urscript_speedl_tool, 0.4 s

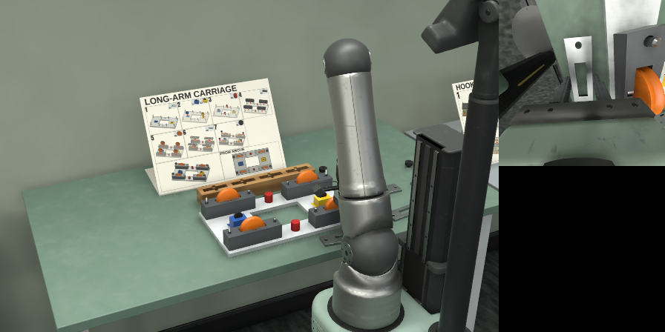R 239 946 1472, 0 100 0, -28 0 96, 41. Base. Camera 959, -1 45 89, 100 3 0

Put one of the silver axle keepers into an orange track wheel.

speedl(in_tool([0.070, 0.014, -0.121, 0.00, 0.00, -0.06]), a=5)
rq_move(182)
set_base([0.000, 0.000, 0.000])
